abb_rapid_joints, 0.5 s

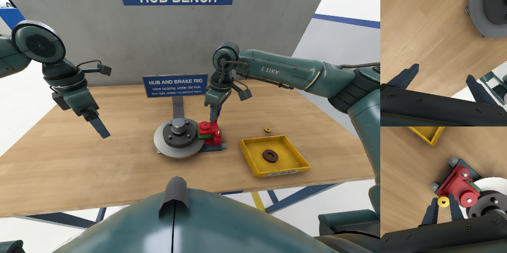R joints 92 36 -86 99 -88 95 -167, 466 -134 90, 1 0 -100, -77 64 -1, 24. L joints 102 57 -87 112 101 -100 2, 410 245 142, 0 0 -100, -81 -58 0, 110. Torso joints 343. Base. Head -5 46. Camera 110 -7 412, 69 -6 -72, -9 -100 0
T_ROB_R: MoveAbsJ [92.3,35.6,-85.7,99.1,-87.6,95.0,-166.8], vmax, fine, tool0;
T_ROB_R: g_MoveTo 24.4;
T_ROB_L: MoveAbsJ [101.6,57.4,-86.7,112.3,101.1,-99.8,1.8], vmax, fine, tool0;
T_ROB_L: g_MoveTo 109.6;
Set_torso [342.6];
Set_base [0.0,0.0,0.0];
Set_head [-5.1,46.0];

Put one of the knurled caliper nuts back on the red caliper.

T_ROB_R: MoveAbsJ [91.9,35.6,-86.7,99.0,-88.0,94.0,-140.0], vmax, fine, tool0;
T_ROB_R: g_MoveTo 13.4;
T_ROB_L: MoveAbsJ [101.4,57.4,-86.9,112.4,100.9,-99.5,1.7], vmax, fine, tool0;
Set_torso [345.0];
Set_base [0.0,-0.2,0.0];
